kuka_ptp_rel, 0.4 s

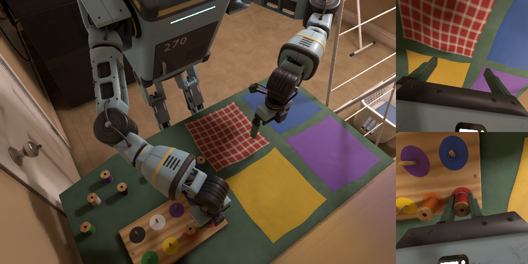R joints 87 27 -71 57 69 -85 26, 619 -261 830, 0 0 -100, -4 100 0, 29. L joints 113 21 -103 93 92 -78 71, 495 71 924, 0 0 -100, 0 100 0, 110. Torso joints 452. Base. Camera 803 -431 1645, -48 33 -81, 56 83 0

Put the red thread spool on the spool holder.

R: PTP_REL {A1 -0.10, A2 -0.05, A3 -0.03, A4 0.07, A5 -0.08, A6 0.06, A7 0.14}
R: GRIP(48.2)
